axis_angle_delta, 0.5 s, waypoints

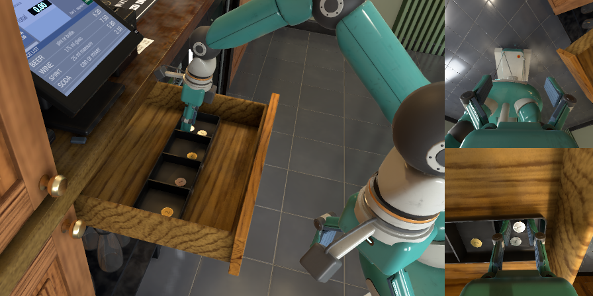R 326 -667 22, 10 -10 -99, -71 -71 0, 32. L 433 -73 244, 0 0 -100, 0 -100 0, 96. Camera 715 33 650, -44 -61 -66, -85 52 9

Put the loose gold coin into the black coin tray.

right position: 0.9 0.6 3.4; rotation: -0.49 0.06 0.87 5.9
left position: 0.0 0.0 0.0
